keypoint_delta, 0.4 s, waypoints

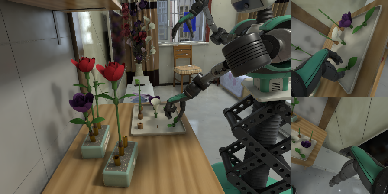R 235 57 1243, 0 100 0, -98 0 18, 96, tips 15 -12 123, 21 106 124, 4 106 125, -13 107 122, -28 104 102. L 122 417 832, -17 97 -17, 84 6 -54, 27, tips 15 -26 125, 23 -67 126, 7 -68 125, -10 -40 66, -22 -39 59. Base. Camera 472, -2 34 94, 100 4 0

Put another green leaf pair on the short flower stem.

R500500500 L501531504t500500500i500500500m500500500r500500500l500500500 B500500500
